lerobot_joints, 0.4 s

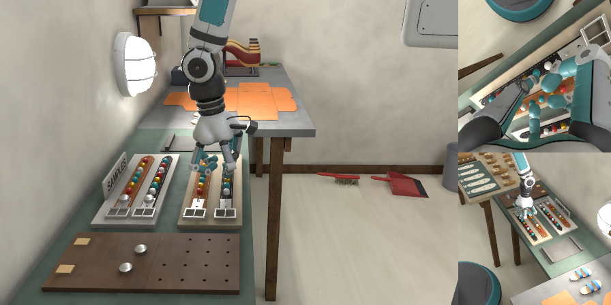R joints -14 63 100 -4 27 -7, 493 98 45, -17 -8 -98, 89 41 -19, 20, tips 0 0 147, 26 -8 108, 16 22 108, -16 22 108, -25 -9 108. Torso joints 867. Base. Camera 134 798 437, 41 -82 -40, -90 -44 -1
{"j1.pos": -13.8, "j2.pos": 63.2, "j3.pos": 99.9, "j4.pos": -4.5, "j5.pos": 27.4, "j6.pos": -7.0, "grip.pos": 13, "thumb_x.pos": 0.0, "thumb_y.pos": 0.1, "thumb_z.pos": 146.7, "index_x.pos": 25.6, "index_y.pos": -8.1, "index_z.pos": 108.5, "middle_x.pos": 16.1, "middle_y.pos": 21.6, "middle_z.pos": 108.5, "ring_x.pos": -15.7, "ring_y.pos": 21.7, "ring_z.pos": 108.1, "little_x.pos": -25.4, "little_y.pos": -8.6, "little_z.pos": 108.3, "t1.pos": 866.9, "forward.pos": 0.0, "left.pos": 0.0, "turn_left.pos": 0.0}

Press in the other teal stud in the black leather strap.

{"j1.pos": -14.1, "j2.pos": 65.5, "j3.pos": 96.3, "j4.pos": -5.1, "j5.pos": 31.7, "j6.pos": -6.2, "grip.pos": 13, "thumb_x.pos": 0.0, "thumb_y.pos": 0.0, "thumb_z.pos": 146.7, "index_x.pos": 25.7, "index_y.pos": -8.1, "index_z.pos": 108.4, "middle_x.pos": 16.0, "middle_y.pos": 21.5, "middle_z.pos": 109.2, "ring_x.pos": -15.7, "ring_y.pos": 21.8, "ring_z.pos": 108.0, "little_x.pos": -25.5, "little_y.pos": -8.7, "little_z.pos": 108.2, "t1.pos": 866.9, "forward.pos": 0.2, "left.pos": 0.1, "turn_left.pos": 0.0}
